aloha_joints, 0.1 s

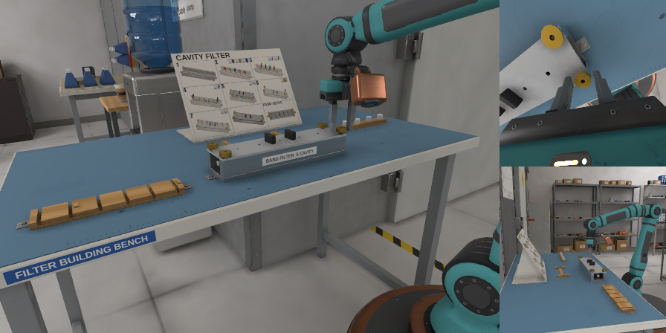R joints -31 -20 124 0 75 -150, 391 197 76, 0 0 -100, 2 -100 0, 36. Camera -412 554 295, 93 -13 -36, -15 -99 -4
[-0.538, -0.346, 2.172, 0.000, 1.315, -2.624, 0.33]

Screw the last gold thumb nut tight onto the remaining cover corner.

[-0.537, -0.347, 2.172, 0.001, 1.315, -2.615, 0.00]
